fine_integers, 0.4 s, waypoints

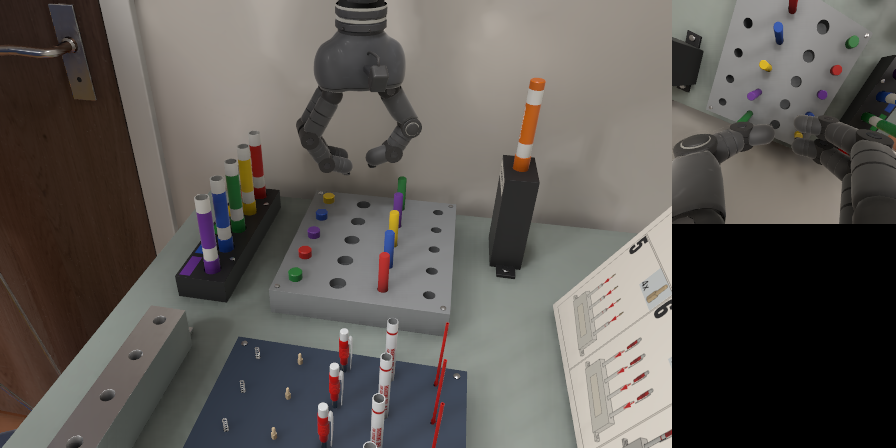R 713 60 80, -1 -1 -100, -100 -9 1, 21, tips 0 -23 158, 15 21 160, -15 21 160. Camera 633 -598 418, 6 83 -55, 100 -8 -1
71311,5958,7992,23175,-21090,9,2064,0,-2251,15847,1517,2059,16026,-1517,2067,16021

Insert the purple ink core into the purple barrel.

76194,3801,4557,23209,-21136,145,2061,0,-2229,15875,1517,2053,16012,-1517,2054,16008
